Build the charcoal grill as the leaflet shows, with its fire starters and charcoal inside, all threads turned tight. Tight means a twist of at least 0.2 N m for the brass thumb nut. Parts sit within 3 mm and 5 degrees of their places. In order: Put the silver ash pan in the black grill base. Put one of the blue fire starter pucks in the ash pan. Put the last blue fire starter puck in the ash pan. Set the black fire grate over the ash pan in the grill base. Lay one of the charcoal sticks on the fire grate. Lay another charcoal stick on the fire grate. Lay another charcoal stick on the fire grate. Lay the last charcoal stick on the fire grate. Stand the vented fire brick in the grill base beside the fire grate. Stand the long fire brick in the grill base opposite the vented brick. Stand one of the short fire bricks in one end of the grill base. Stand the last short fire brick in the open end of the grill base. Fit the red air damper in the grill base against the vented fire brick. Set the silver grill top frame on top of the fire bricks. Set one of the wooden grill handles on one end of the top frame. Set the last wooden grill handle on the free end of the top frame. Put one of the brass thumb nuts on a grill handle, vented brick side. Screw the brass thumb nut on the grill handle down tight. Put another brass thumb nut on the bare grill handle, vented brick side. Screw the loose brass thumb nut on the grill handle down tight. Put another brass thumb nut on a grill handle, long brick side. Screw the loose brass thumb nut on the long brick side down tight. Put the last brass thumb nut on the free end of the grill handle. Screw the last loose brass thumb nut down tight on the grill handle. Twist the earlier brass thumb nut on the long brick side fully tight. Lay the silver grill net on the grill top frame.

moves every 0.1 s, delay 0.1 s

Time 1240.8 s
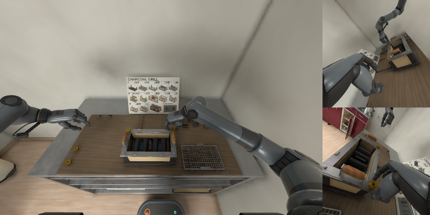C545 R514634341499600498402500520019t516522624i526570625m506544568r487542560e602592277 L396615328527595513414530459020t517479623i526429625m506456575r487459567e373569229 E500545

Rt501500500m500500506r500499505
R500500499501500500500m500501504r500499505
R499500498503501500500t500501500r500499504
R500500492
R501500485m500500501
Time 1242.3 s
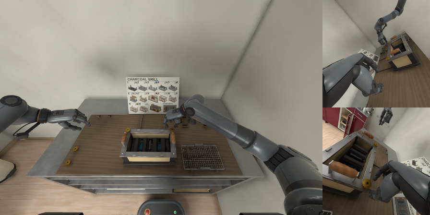C545 R510634344500600501402500521018t514522624i526569625m506544575r487540566e598592280 L396615328527595513414530459020t517479623i526429625m506456575r487459567e373569229 E500545

R498499475
R498500473t506501500i500501500
R511500478t509506500
R528499490500500501500t508510500
R525499506t502504500
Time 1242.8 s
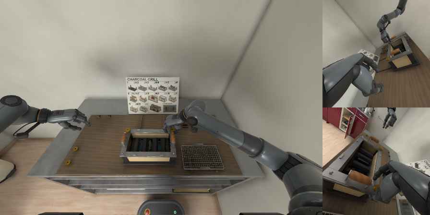C545 R516634336499600501402499521019t518522624i526570625m506544575r487540566e606592273 L396615328528595513414531459020t517479623i526429625m506456575r487459567e373569229 E500545

R509501518t499501500
R502501527
R504501530t499499500i500495500
R491501521i499492499
R471500507
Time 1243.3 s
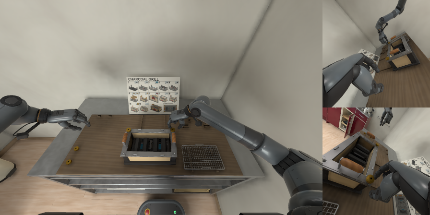C545 R517635346499600500402499521018t517523624i526570625m506544575r487540566e602591277 L396616328527595513414530459020t517479623i526429625m506456575r487459567e373569228 E500545

R473499491i500499500 L501499499
R489499480i500501500 L499500498
R498499476
R498500472 L501499499
R510500478t508507500
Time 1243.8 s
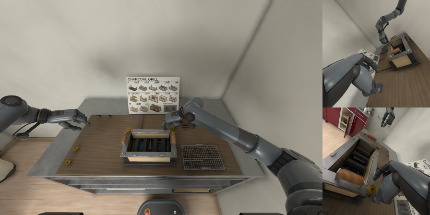C545 R510635338499600501402499521025t512515624i526570625m506544575r487540566e601593276 L396615328527595513414530459020t517479623i526429625m506456575r487459567e372569228 E500545

R527499490t507510499
R526500506t502504499
R510501518t499500500
R503500527
R504501530
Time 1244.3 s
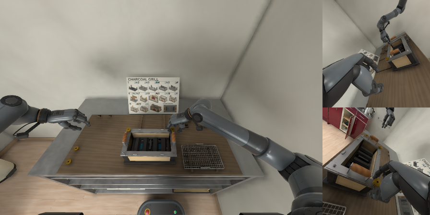C545 R518634342498600501402498520021t517523624i526577626m506544575r487540566e605591276 L396615328528595513414531459020t517479623i526429625m506456575r487459567e373569230 E500545

R490501521i499491499
R471500507
R473499492i500499500
R489499480i500501500
R498499475
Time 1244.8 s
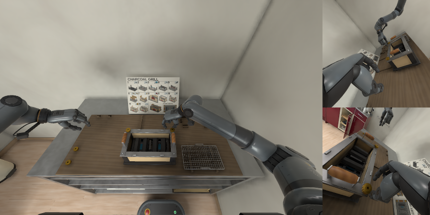C545 R510635343500600501402499521019t512521624i526569625m506544575r487540566e600592279 L396616328528595513414531459020t517479623i526429625m506456575r487459567e373569229 E500545

R498500472t505502500
R511500478t509507500
R528499489t508510499
R525500506t503504499
R509501519t499500500
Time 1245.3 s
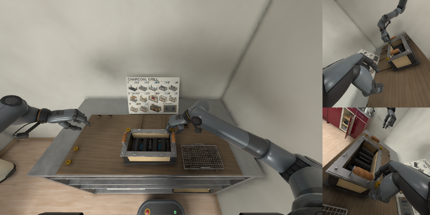C545 R518635337499600501402499521017t519524623i526570625m506544575r487540566e607591273 L396615328528595513414531459020t517479623i526429625m506456575r487459567e373569230 E500545

R502501527
R506501530
R506501520i499492499
R504500507 L502499500
Ri500499500
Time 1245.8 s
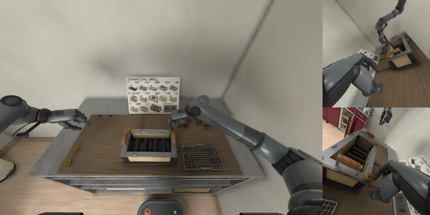C545 R519635346499600500402499521018t517522624i526569625m506544575r487540566e603590277 L396616328527595513414530459020t517479623i526429625m506456575r487459567e373569228 E500545

R499499498i500501500 L499499498
hold
hold
hold
R500500501
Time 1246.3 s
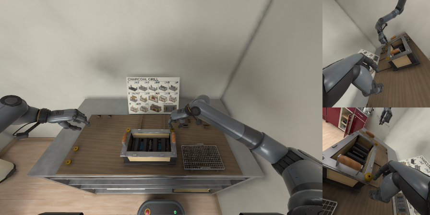C545 R519635346499600501402499521018t517523624i526570625m506544575r487540566e603590277 L396616328528595513414530459020t517479623i526429625m506456575r487459567e373569229 E500545

hold
hold
L500500500
hold
R493501500
R475500500
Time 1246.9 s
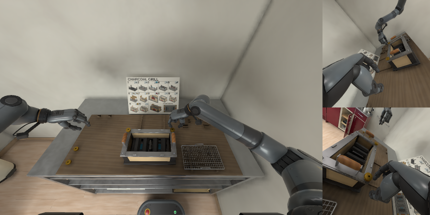C545 R519635347499600501402499521018t517523624i526570625m506544575r487540566e602591278 L396615328528595513414531459020t517479623i526429625m506456575r487459567e373569229 E500545

R467500497
R480499487
R496500478
R500499473
R504499473t508502500
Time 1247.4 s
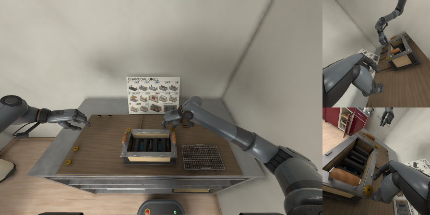C545 R510635341500600501402499521021t508519623i526570625m506544575r487540566e601593276 L396616328528595513414530459020t517479623i526429625m506456575r487459567e373569228 E500545

R520499480t511507500
R528499496t509509500
R518501513t502503500
R505502524t499500500
R504501529t497499500i500498500
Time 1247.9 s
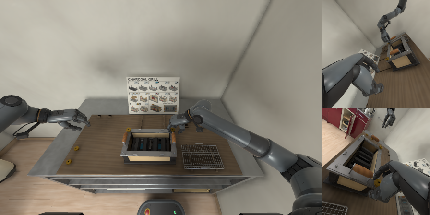C545 R517635339498600500402498521019t519524623i526574625m506544575r487540566e605591275 L396615328528595513414531459020t517479623i526429625m506456575r487459567e373569230 E500545

R499501525i499493500
R480500513t499499500i499493499
R469499499i500498500
R480499486i500501500
R495499478
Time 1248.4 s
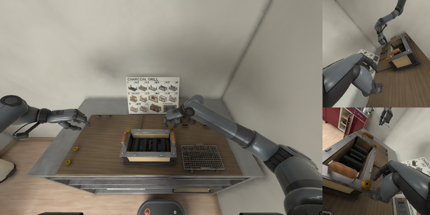C545 R509635345499600500402499521018t516522623i526569625m506544575r487540566e598592280 L396615328527595513414530459020t517479623i526429625m506456575r487459567e373569229 E500545

R499500473
R504500473t508503501
R520500481t511509500
R528499497t507509500
R517500513t501502500
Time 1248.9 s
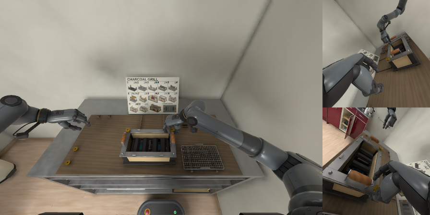C545 R515635337499600501402499521018t518522624i526570625m506544575r487540566e606591273 L396615328528595513414531459020t517479623i526429625m506456575r487459567e373569229 E500545

R505501523t498500500
R504501529
R499501526t498499500i499493499
R480500513i499493499
R469499499i500498500
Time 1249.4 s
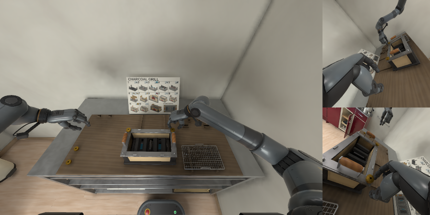C545 R516635346499600500402499521018t517523624i526570625m506544575r487540566e600591279 L396615328527595513414530459020t517479623i526429625m506456575r487459567e373569228 E500545

R480499486i500501500
R495499478
R499500473i500501500
R504500473t508502500
R520500481t511508500
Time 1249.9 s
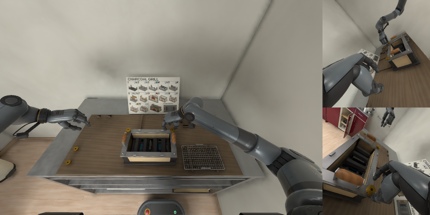C545 R510635338499600501402499521026t510515624i526570625m506544575r487540566e602593275 L396615328527595513414530459020t517479623i526429625m506456575r487459567e372569228 E500545

R528499496t508509499
R517500513t501502500
R504501523t498500500
R504501529
R499501526i499493499
